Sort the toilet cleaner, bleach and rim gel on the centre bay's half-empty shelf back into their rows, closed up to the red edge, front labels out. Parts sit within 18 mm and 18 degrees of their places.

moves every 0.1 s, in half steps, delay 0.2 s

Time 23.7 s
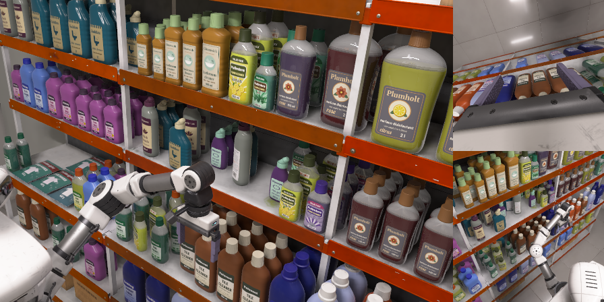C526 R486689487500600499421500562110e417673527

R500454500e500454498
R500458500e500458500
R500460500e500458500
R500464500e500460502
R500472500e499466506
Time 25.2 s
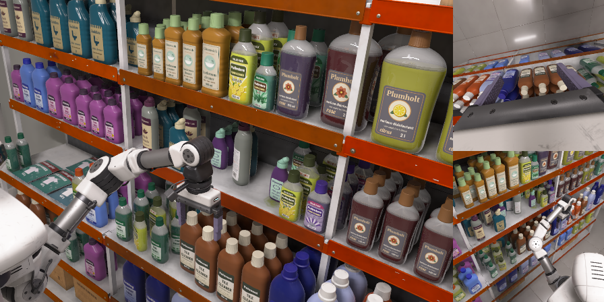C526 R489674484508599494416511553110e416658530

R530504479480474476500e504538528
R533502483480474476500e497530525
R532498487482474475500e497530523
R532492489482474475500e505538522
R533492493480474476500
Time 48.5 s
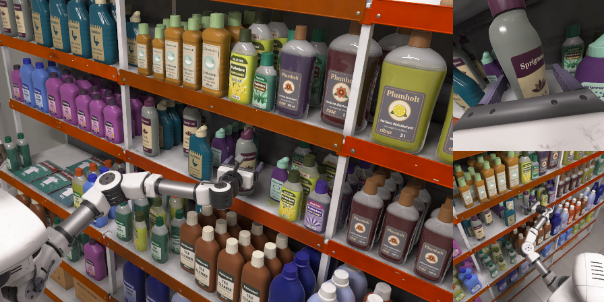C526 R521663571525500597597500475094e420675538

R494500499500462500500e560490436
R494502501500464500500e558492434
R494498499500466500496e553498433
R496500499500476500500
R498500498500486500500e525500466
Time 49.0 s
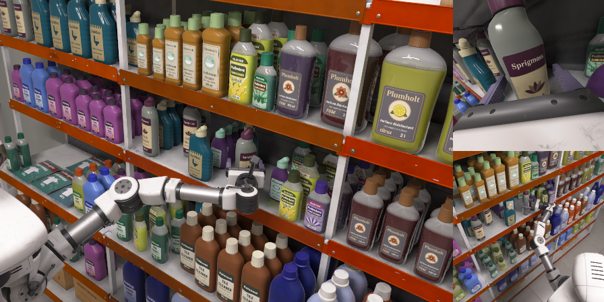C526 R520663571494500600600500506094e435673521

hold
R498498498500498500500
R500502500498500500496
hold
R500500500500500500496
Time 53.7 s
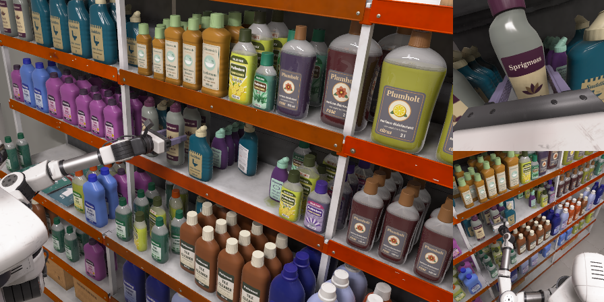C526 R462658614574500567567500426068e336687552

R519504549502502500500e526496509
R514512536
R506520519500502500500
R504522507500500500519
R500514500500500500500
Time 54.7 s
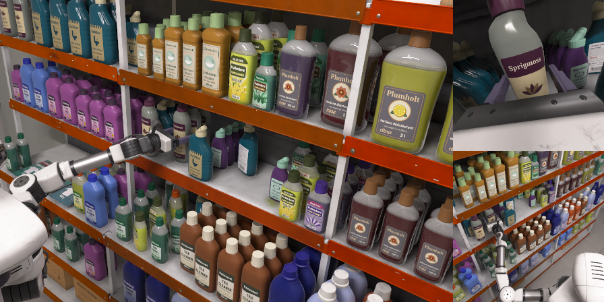C526 R467662625575499566566500425087e342690555

hold
hold
R492500493
R483500485
R467500470
R452500459e446502479
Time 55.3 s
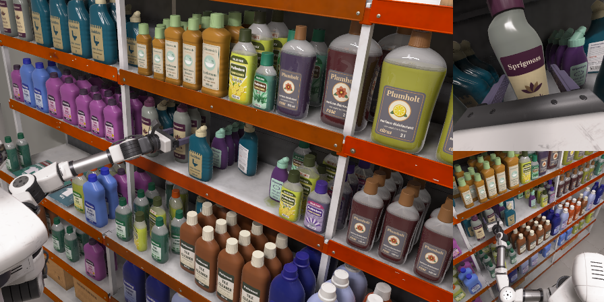C526 R465662624575499566566500425087e340691555

R432498449500498500500e430498468
R417500446498496500500e417500458
R408500460498494500500e417506454
R402500484500492500506e422506451
R403500517500494500500e432498451
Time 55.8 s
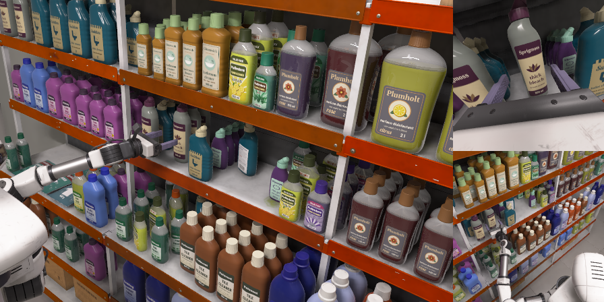C526 R447662612573499568568500427087e322692546

R410500540500496500500e443490453
R425500551e461480461
R439502550
R459500537
R474500524
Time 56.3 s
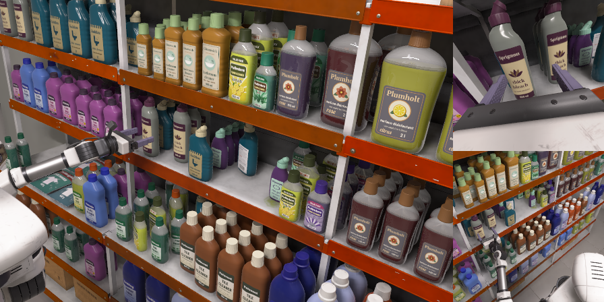C526 R425663622571499570570500429093e309689536

R490500510
hold
R500500500
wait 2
R505500505
R515500513498500500500
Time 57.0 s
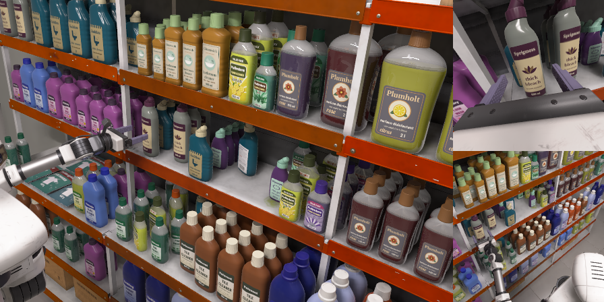C526 R423662624571499570570500429093e308688534

R528500525498502500500
R538500533e536484527
R541500540
R539500539
R531500530
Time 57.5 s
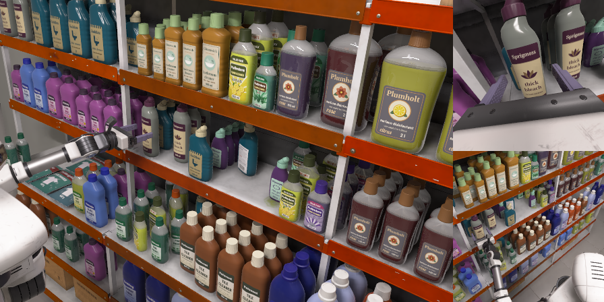C526 R429662630572500570570500428093e316685540

R520500518500500500469
R510498510
R506498507
R503500505
hold
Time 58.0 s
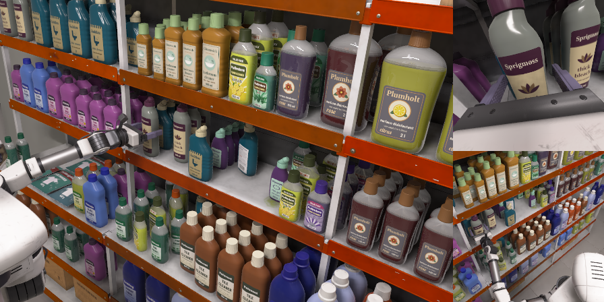C526 R435662635572500570570500428078e321685544

hold
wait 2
R500492500
R502484498
R506472491
R512470479502498500500
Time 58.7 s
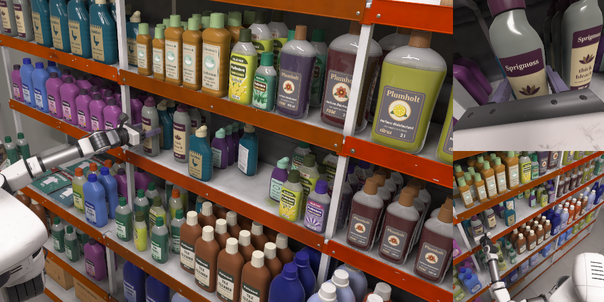C526 R435662636572500570570500428064e322683544

R522478460502494500500e506510507
R531490446500492500500
R536492441502492500500
R533496446502492500500
R525498462502494498500
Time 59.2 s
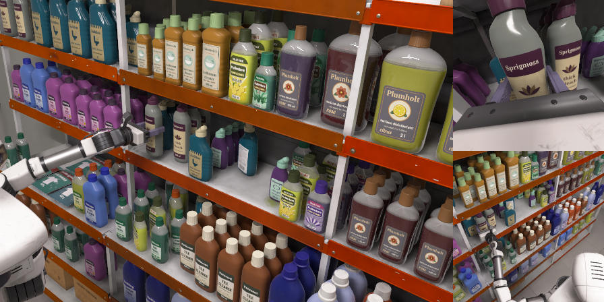C526 R442657624568500574574500432064e324686545

R517498476500496498500e509502506
R508496490
R503496495
hold
hold
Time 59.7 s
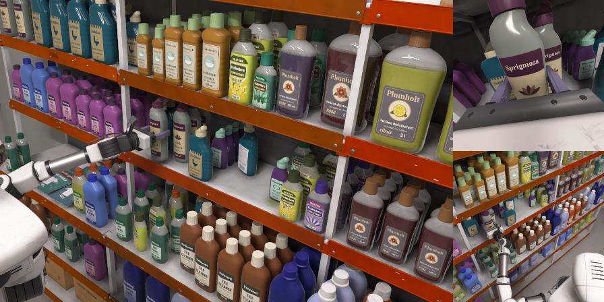C526 R445658620566500575575500434064e326687547

R505498493
R513496483502498500500
R527496472502496500500
R540496469500494500500
R546498478500494500500e541490518
R547500490500494500500e543490517
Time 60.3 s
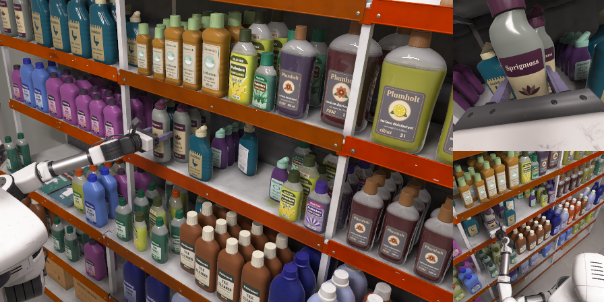C526 R450657615564500577577500436064e330688549

R533508499e534500515
R520516500e519508510
R507520503
R502518500502500500519
R500512500
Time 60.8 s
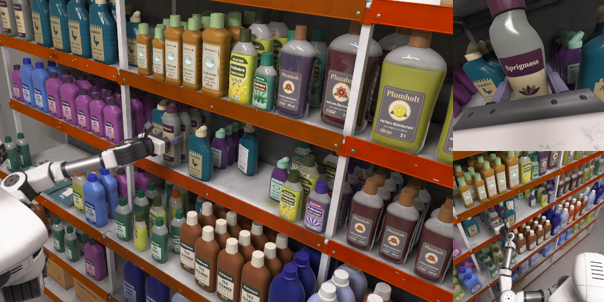C526 R458661614561500579579500439064e337688553

R500504498
hold
hold
hold
hold
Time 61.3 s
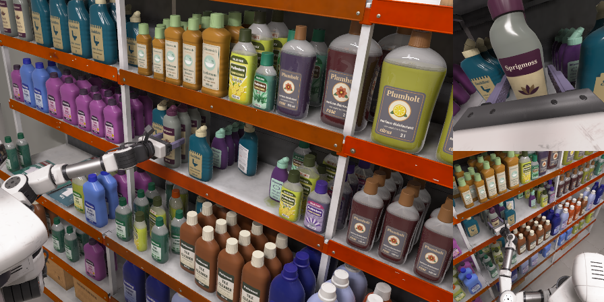C526 R458662614561499579579500439083e336690553

hold
hold
hold
hold
hold
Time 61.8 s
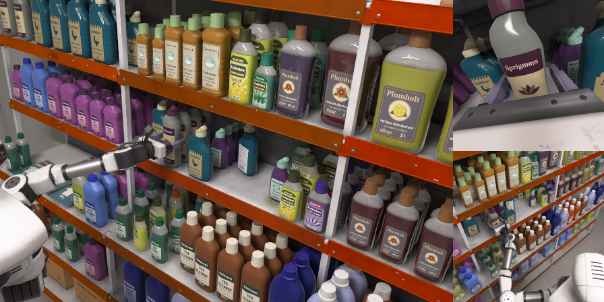C526 R458662614561499579579500439083e336690553

R494500493
R486502483
R472502467e470498486
R466502454e461492480
R477502448498500500500e470494484
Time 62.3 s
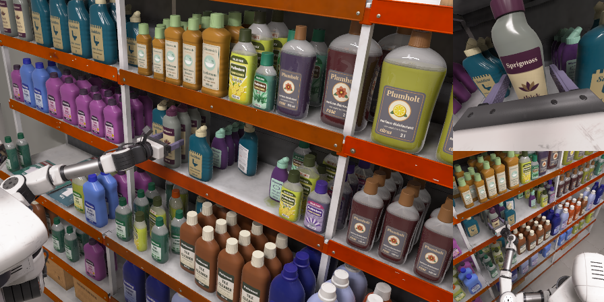C526 R454663610561499579579500439083e333690552

R495506446e492494493
R526512441497498503500e516490507
R551516434497498503527e545482517
R570522428497500503500e566478523
R579524430497500503500e576476522
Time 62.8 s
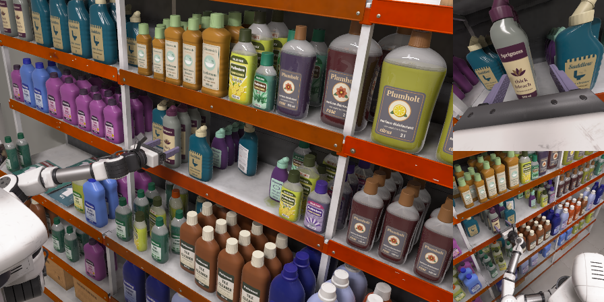C526 R457665596561502579579500439083e334687551

R573518439497500503500e578478520
R563512450e568482514
R544506466e549486508
R528504480498502500500
R512500491
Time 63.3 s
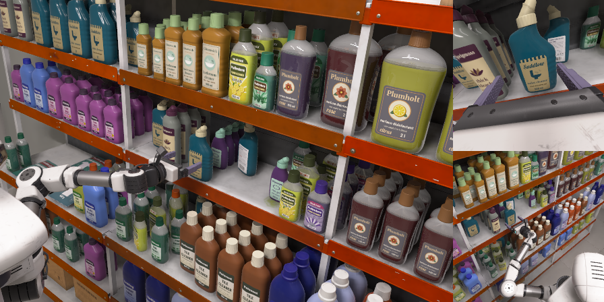C526 R473669581561504579579500439110e351683556

hold
hold
hold
R506500507
R512500516
R522502528
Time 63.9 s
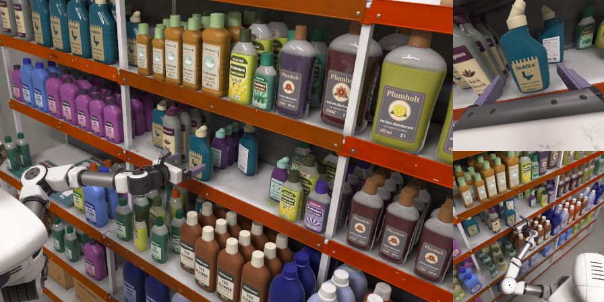C526 R475669580561505579579500439110e353682556

R532502536
R536500543e532502505
R534500544e529498504
R526500533
R517500521500500500481
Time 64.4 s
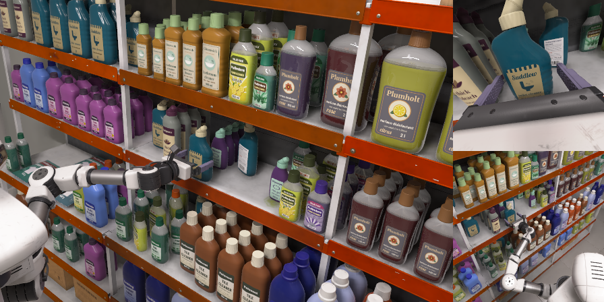C526 R484669591561505579579500439110e359683557

R509500512
R506500507
R503500503
hold
hold
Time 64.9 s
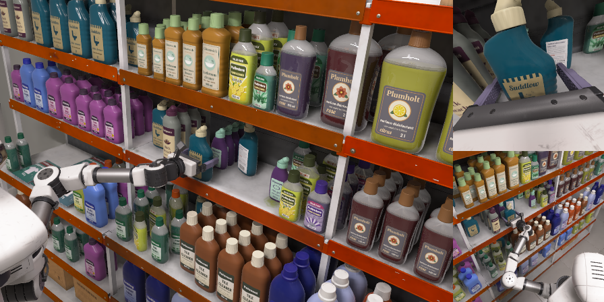C526 R486669593561505579579500439110e362684558

R500500500
hold
hold
hold
R500490500
R498482498
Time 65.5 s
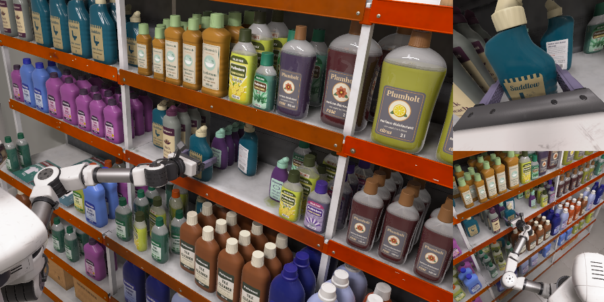C526 R486669593561505579579500439094e362684558

R487472497502498500500
R472470494
R448478489
R427488485500496500500e434494488
R407496493e416500481
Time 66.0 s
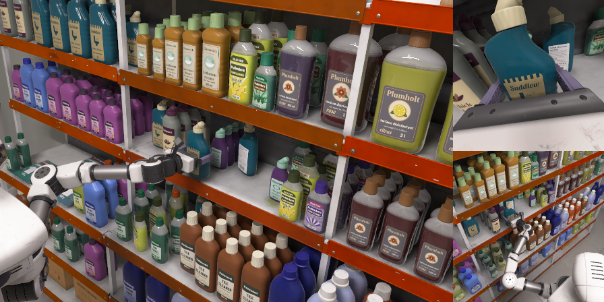C526 R478664592560505580580500440094e357681556

R399496505e401510476
R395498527e396524473
R399498542500502500500e402532470
R405498555500504500500e407534467
R411496562502506500500e414532463
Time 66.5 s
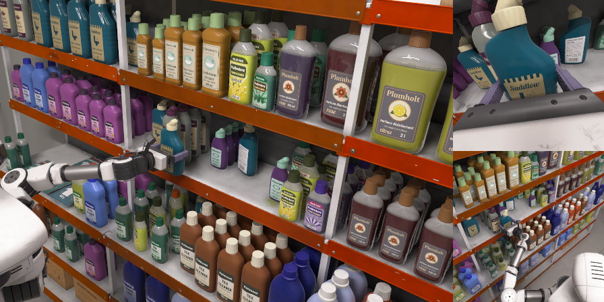C526 R455664596560506580580500440094e333685550

R415498569502506500500e429528464
R420500576500506498500e441520466
R436498581
R453498586
R476498581
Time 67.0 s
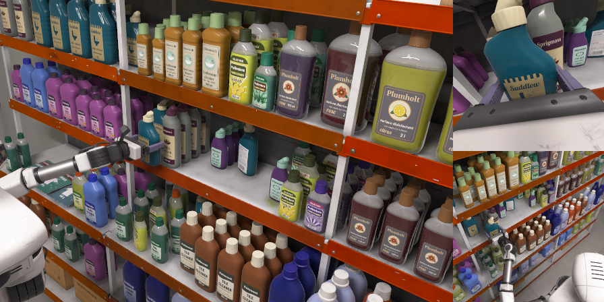C526 R433664617564505577577500436094e316691542

R493498571500498500500e519492512
R502498549e521488512
R504496530
hold
R502496502502498502500
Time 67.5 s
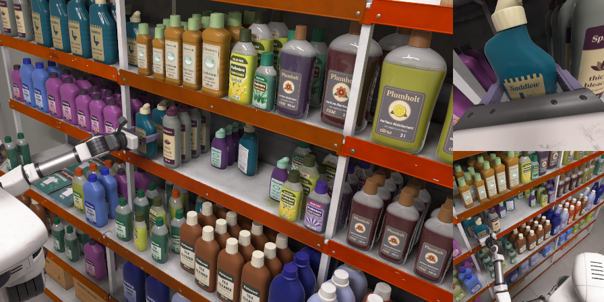C526 R432664631563505577577499437094e319690544

hold
hold
R500498500
hold
R501498506
R504498518
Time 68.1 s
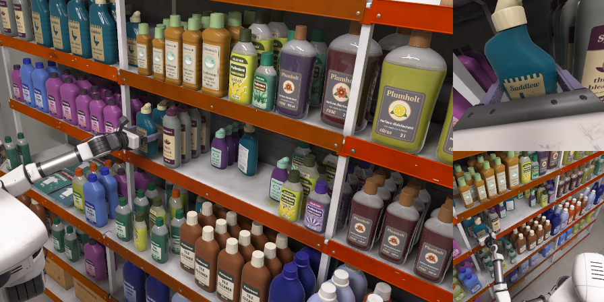C526 R432664631563505578578500437094e320690544

R508498535500498500500
R514496554
R516502558500498498500e540494522
R514512548
R510518528
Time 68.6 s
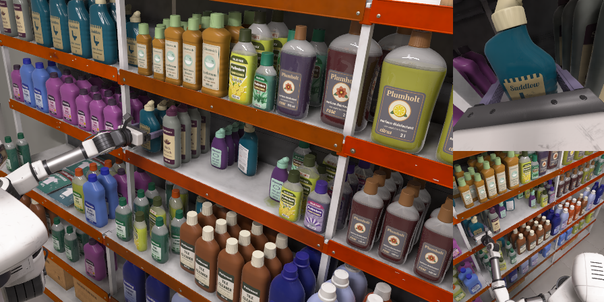C526 R435664641562505578579500438094e326689548

R505520513
R502518502500500500516
R500510498
hold
R498500500
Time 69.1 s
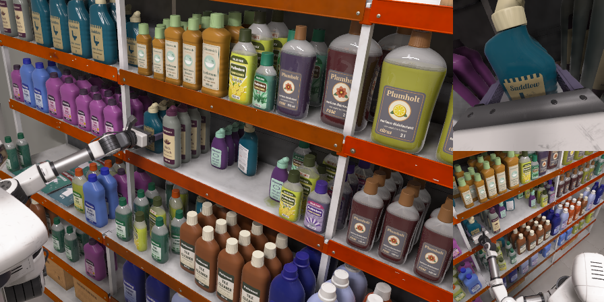C526 R436669645562505579579500438094e329693550

hold
hold
hold
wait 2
R494500491
R486500481
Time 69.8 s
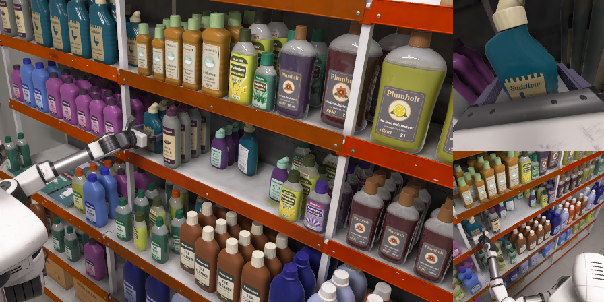C526 R436669645562505579579500438110e329693550

R472500465
R465500450e453504473
R469498433e451504470
R480494418502498500500e457508472
R500490406504498499500e469512480
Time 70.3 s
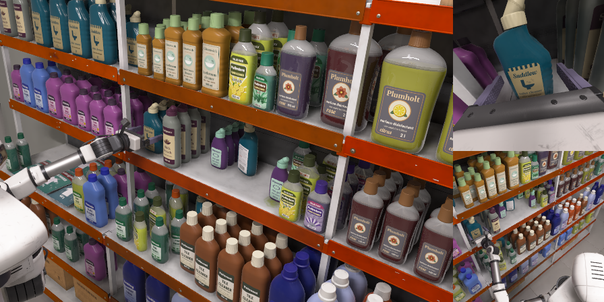C526 R430669635561505579579500439110e319694545

R521486399503498497460e486514493
R545482402503494497460e517502513
R566478414505490497460e547490531
R583474427507486494500e575476543
R589472438507482494460e598464548
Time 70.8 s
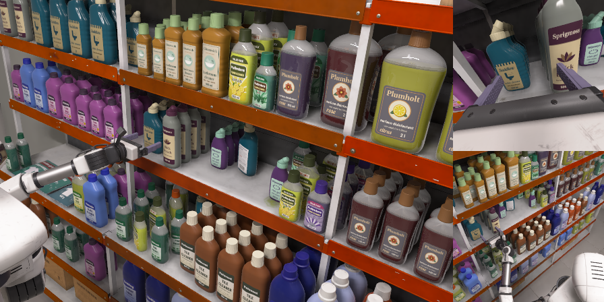C526 R436665610558501582582500442107e319696545

R591470446507480494472e612454546
R593470449509480496500e621450538
R595470455509480496500e628444526
R598470461509480496500
R600468470509482496500
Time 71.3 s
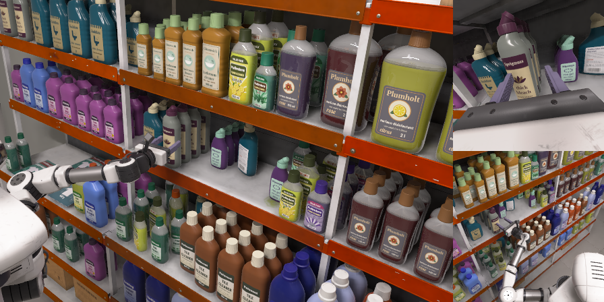C526 R460658596543493590590500457065e348684555

R604470480509484496500e634456494
R608472487508486498500e628446479
R609472491508486498500e624446467
R609476493508486498500e624456459
R609480493508488498500e624468451
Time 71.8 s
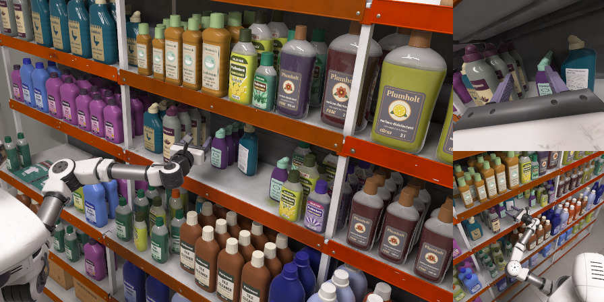C526 R487650591529485595596500471065e382672553

R609482491506488499500e627482444
R607484491504488499500e626496438
R594492492502488500500e614508439
R578496493502492500500e597514445
R554500497500494502500e566514457
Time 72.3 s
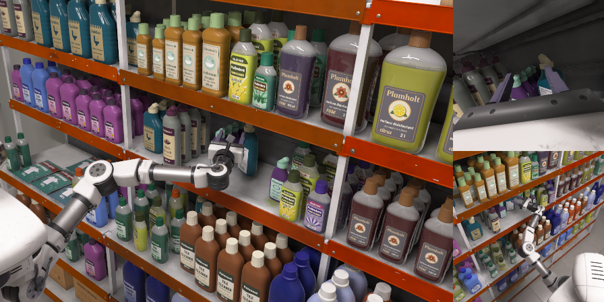C526 R514645589516479596599500483065e415668538

R535502501e541510473
R517504503e518506490
R505504503500500500500e505502497
R500502502
hold
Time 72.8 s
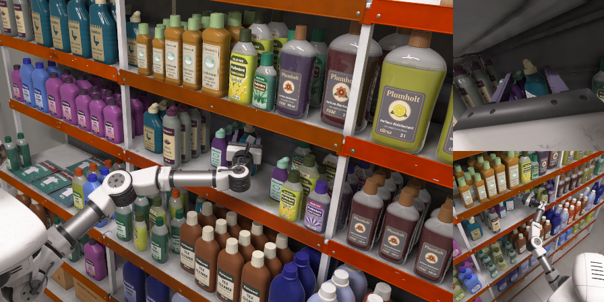C526 R522645588513479597599500486065e425670531

R500500502
R501500512
R503502524498500500500
R505504542494500501500
R508504558492500502500
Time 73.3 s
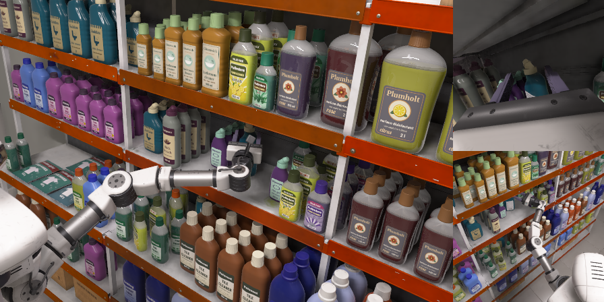C526 R523645591513480597599500486065e425671531

R508504566494500501500e520508488
R508504564496500501500e521506483
R507500550e519506484
R505502534498502500468e516506488
R504500520e510502490
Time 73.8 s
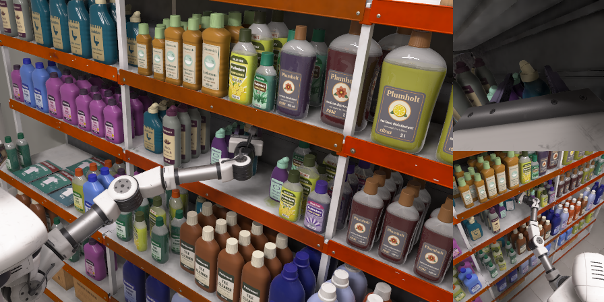C526 R525646605513484598599500487065e431673528

R501498512e507500494
R501498506e505500495
Re502500498
hold
hold
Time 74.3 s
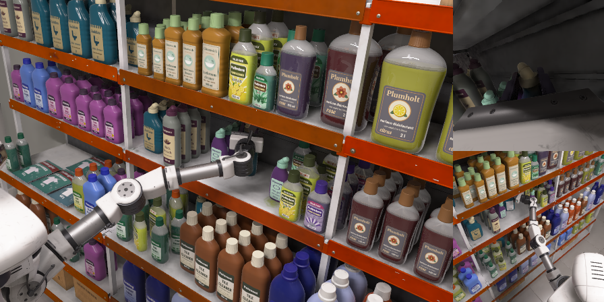C526 R525646608514485598599500486037e432674526

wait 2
R500494500500502500500
R500488500500504500500
R497484497500510500500
R496482491502518500500
R493486485502526500500
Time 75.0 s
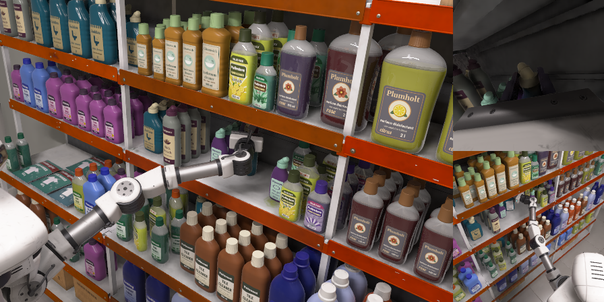C526 R525645608519485597598500481037e430672527

R493492485500532500500
R492496481500536500500
R493496479500538500500e417482544
R493498479500538500500e422500545
R493498479500536500500e428514544
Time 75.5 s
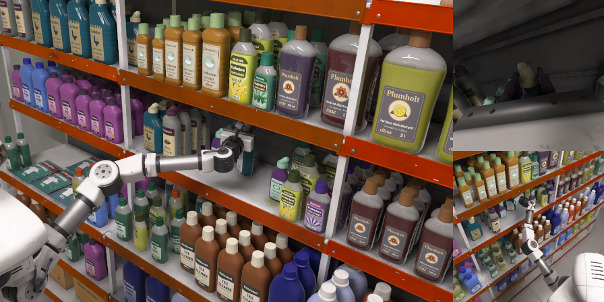C526 R524643603547485587588500452037e409664539

R493498479500536500500e434524543
R493496479500538500500e437530540
R491496479502538498500e440536537
R491496477502536498500e446540534
R491498477500536500500e453540530
